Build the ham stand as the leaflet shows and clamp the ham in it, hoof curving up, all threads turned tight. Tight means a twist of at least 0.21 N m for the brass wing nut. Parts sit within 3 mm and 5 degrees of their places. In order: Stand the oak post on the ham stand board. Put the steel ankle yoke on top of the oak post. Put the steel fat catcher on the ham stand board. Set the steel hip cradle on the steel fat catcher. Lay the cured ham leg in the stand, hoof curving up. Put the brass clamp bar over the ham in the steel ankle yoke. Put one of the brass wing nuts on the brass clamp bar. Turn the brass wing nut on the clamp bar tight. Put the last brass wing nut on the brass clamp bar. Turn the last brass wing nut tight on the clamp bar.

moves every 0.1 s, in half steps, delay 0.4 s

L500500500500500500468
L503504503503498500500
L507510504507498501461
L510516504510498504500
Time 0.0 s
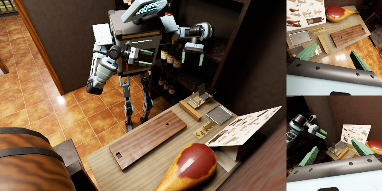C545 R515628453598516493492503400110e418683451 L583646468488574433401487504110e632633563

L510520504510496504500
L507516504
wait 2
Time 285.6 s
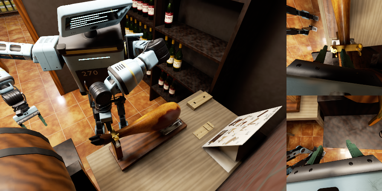C545 R352696374539585465433500425075e288602436 L459662358501600500534500406043e516589407

L499500502500502500500
hold
L499500502500508500500
L499500502500548500500
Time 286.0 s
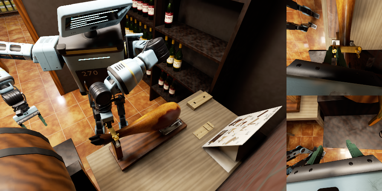C545 R352696374539585465433500425075e288602436 L460662358500600500536500407013e516589408

L500500500502590501500
L500500500502610501500
L500500500500612503500
L499500502500614503500
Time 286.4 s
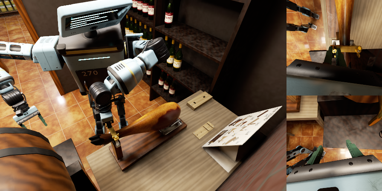C545 R352696374539585465433500425075e288602436 L460662358501600500521500402013e517590407

L499500502500614503500
L499500502502614501500e507516497
L499498502502614501500
L499498502500614503500
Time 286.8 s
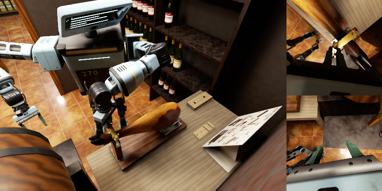C545 R352696374539585465433500425075e288602436 L460662358500600500442500419013e519595406

L500498500500606503500
L500498500500566500500
L499498502500524500500
hold
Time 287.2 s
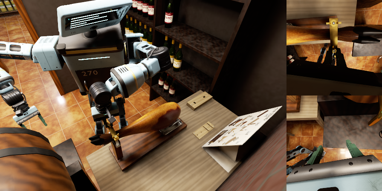C545 R352696374539585465433500425075e288602436 L460662358500600500400500490013e521599405

hold
L500498500500526500500
L500498500500550500500
L500498500499536502500
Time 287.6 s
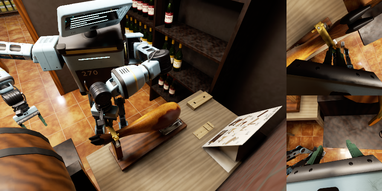C545 R352696374539585465433500425075e288602436 L459662358500600500402500520013e521601405

L499498502499512502500
L499498502500502500500
hold
L500498500500504500500
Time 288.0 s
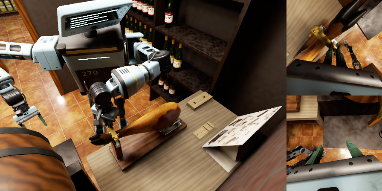C545 R352696374539585465433500425075e288602436 L460662358500600500409500542013e522602405

L500498500500528500500
L499498502500548500500
L499498502500536500500
hold
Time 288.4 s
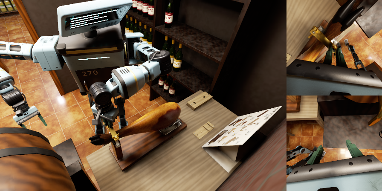C545 R352696374539585465433500425075e288602436 L459662358500600500410500544013e521602405

hold
L500498500500526500500e500494503
L500498500502550501500
L500498500500538500500
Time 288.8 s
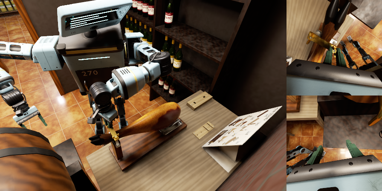C545 R353696374539585465433500425075e288602436 L459662358500600500423500563013e522603404

hold
hold
hold
hold
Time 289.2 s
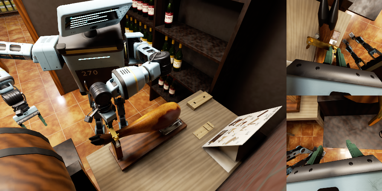C545 R352696374539585465433500425075e288602436 L459662358500600500440500580013e522603404

hold
L500500500
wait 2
L500500500500528500500
L500500500500550500500
L500500500500536500500
L500500500500514500500
hold
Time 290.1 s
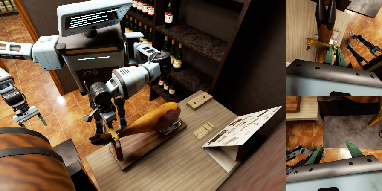C545 R352696374539585465433500425075e288602436 L459662358500600500447500585013e522604404

hold
hold
hold
hold
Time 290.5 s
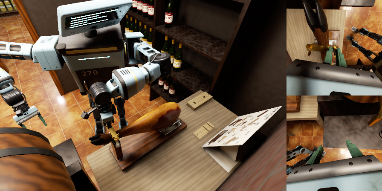C545 R352696374539585465433500425075e288602436 L459662358500600500462500592013e522605404

L500502500
hold
hold
L500502500500526500500
L500502500500548500500
L500502500500538500500
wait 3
L500502500500528500500
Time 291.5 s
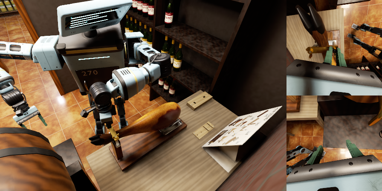C545 R352696374539585465433500425075e288602436 L459662358500600500484500599013e522606404

L500502500500550500500
L500502500500538500500
hold
hold
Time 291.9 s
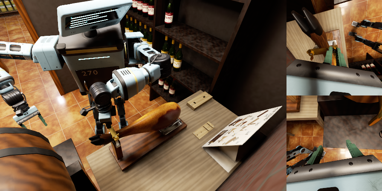C545 R352696374539585465433500425075e288602436 L459662358500600500487500599013e522606404

hold
L501502498500528500500
L501502498500550500500
L500502500500538500500
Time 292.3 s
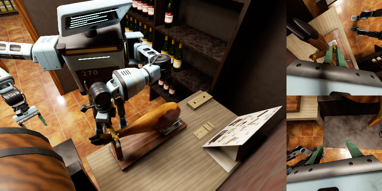C545 R352696374539585465433500425075e288602436 L459662358500600501509500600013e522607404

hold
hold
L501502498500540500500
L501502498500576500500e500500500
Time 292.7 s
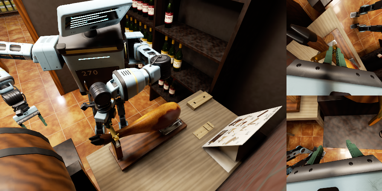C545 R352696374539585465433500425075e288602436 L459662358500600501532499595013e522608404

L501502498500558500500
hold
hold
hold
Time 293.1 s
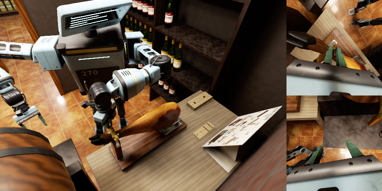C545 R352696374539585465433500425075e288602436 L459662358500600501551499586013e522608403

L500502500500526500500
L500502500500550500500
L501500498500538500500
hold
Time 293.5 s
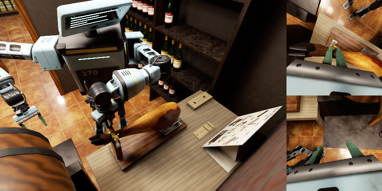C545 R352696374539585465433500425075e288602436 L459662358500600501565499576013e522608403

hold
hold
L500502500500540500500
L500502500500576500500
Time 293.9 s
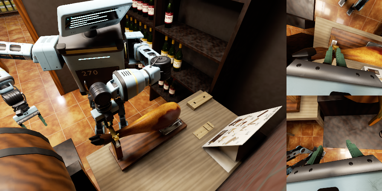C545 R352696374539585465433500425075e288602436 L460662358500600501581499559013e522609403

L501502498500556500500
L501500498500520500500
hold
hold
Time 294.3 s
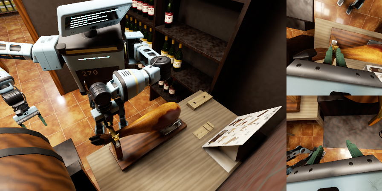C545 R352696374539585465433500425075e288602436 L459662358500600501594499534013e522610403

L500500500500528500500
L500500500500550500500
L500500500500538500500
hold
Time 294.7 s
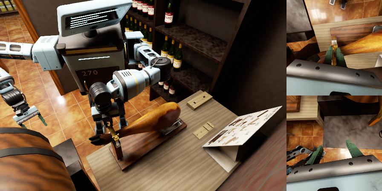C545 R352696374539585465433500425075e288602436 L460662358500600501597499526013e522610403

hold
hold
L501500498500540500500
L501500498500574500500
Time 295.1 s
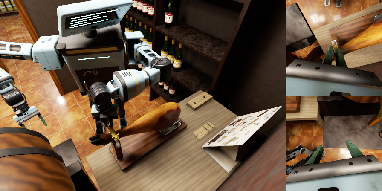C545 R352696374539585465433500425075e288602436 L460662358500600501600500501013e522611403

L500500500499556502500
hold
hold
L498500499500500500500
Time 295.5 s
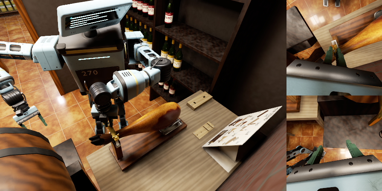C545 R352696374539585465433500425075e288602436 L460662358501600501597500474013e522612403

hold
hold
L500500500500500500531
hold
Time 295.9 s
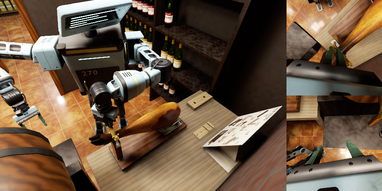C545 R352696374539585465433500425075e288602436 L460662358500600500594500465013e523612403

hold
hold
hold
hold
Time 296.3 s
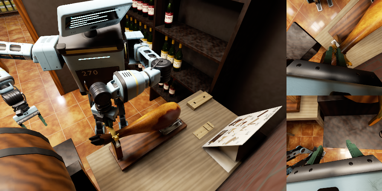C545 R352696374539585465433500425075e288602436 L459662358500600501594500465036e522612403

L500502500500492500500
L500502500500456500500
L500500500500416500500e499488502
L500498500498398499500
L500498500498394499500
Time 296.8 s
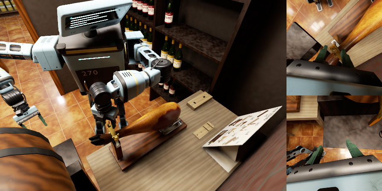C545 R352696374539585465433500425075e288602436 L460662358500600500594500466044e522612403

L500502500500392500500
L500500500500392500500
L500500500498392499500e500484503
L500500500498394499500
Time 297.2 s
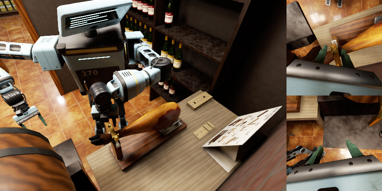C545 R352696374539585465433500425075e288602436 L460662358501600500596499526044e522610403

L500500500500394500500
L500500500499394502500
L500500500498392499500
L500500500498392499500e498482503
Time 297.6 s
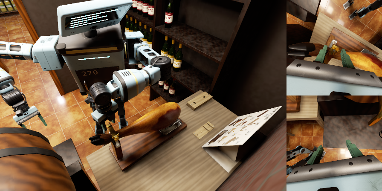C545 R352696374539585465433500425075e288602436 L460663358500600501539499592044e522607403

L498500499500394500500
L500500500500394500500
L500500500500392500500
L500500500498400499500
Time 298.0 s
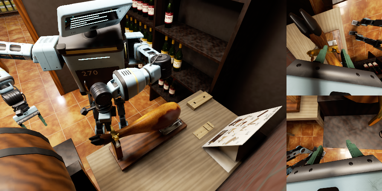C545 R353696374539585465433500425075e288602436 L460662358500600500470500595044e522605404

L500500500498438499500
L499500502500478500460
L500500500500496500460
L500500500500500500460
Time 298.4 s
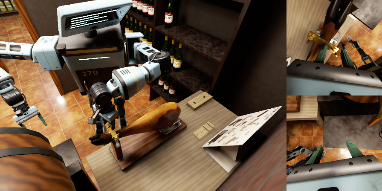C545 R352696374539585465433500425075e288602436 L460662358499600500411499545044e522602405

hold
hold
hold
L500500500500508500500
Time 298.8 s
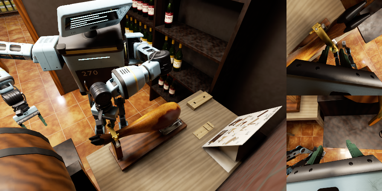C545 R352696374539585465433500425075e288602436 L459662358500600500404500528018e522602405

L500500500500548500500e500500500
L500500500500584500500
L500500500500564500500
L500500500500524500500
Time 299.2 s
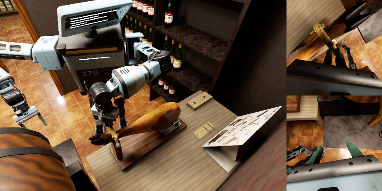C545 R352696374539585465433500425075e288602436 L459662358500600500404500529013e522602405

hold
hold
L500500500500542500500
L500500500502576501500
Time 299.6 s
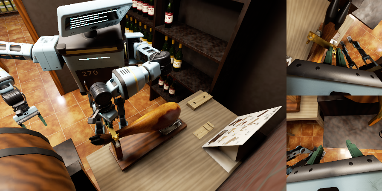C545 R352696374539585465433500425075e288602436 L459663358500600500424500565013e522603404

L500500500502556501500
L500500500500520500500
hold
hold
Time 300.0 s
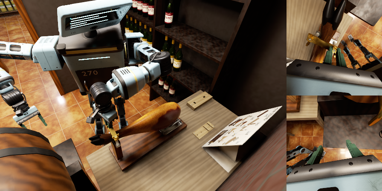C545 R352696374539585465433500425075e288602436 L459663358500600500440500580013e522605404

L500500500500526500500
L500500500500548500500
L500500500500536500500
L500500500500514500500
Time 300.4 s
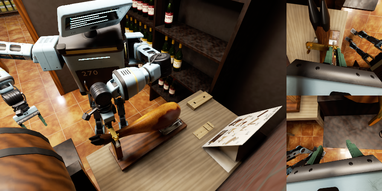C545 R352696374539585465433500425075e288602436 L459663358499600500453499588013e522605404

hold
hold
hold
hold
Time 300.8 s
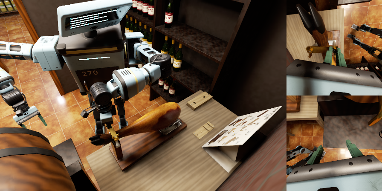C545 R352696374539585465433500425075e288602436 L460663358500600500474500597013e522606404

L500500500500502500500
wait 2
L500500500500512500500
L500500500500520500500
hold
L500500500500506500500
hold
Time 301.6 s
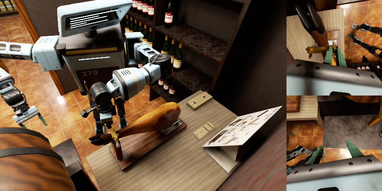C545 R352696374539585465433500425075e288602436 L460663358500600500475500597013e522606404

hold
hold
hold
hold
